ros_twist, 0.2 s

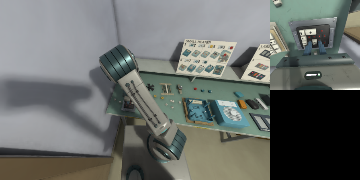R 409 216 54, 0 5 -100, -99 14 1, 23. Base. Camera -3 152 766, 60 1 -80, 1 -100 0

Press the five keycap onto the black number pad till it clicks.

twist: {linear: {x: 0.001, y: -0.001, z: 0.003}, angular: {x: -0.14, y: 0.04, z: 0.00}}
gripper: {position: 0.023}
cmd_vel: {linear: {x: 0.000, y: 0.000}, angular: {z: 0.00}}
